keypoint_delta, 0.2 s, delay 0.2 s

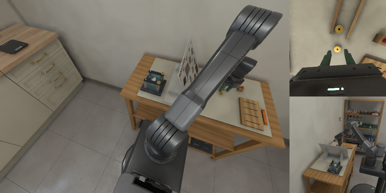R 554 669 515, 0 100 0, 100 0 6, 42. Base. Camera 728, 0 82 57, 100 0 0

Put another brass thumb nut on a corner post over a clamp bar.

R499522500 B500500500
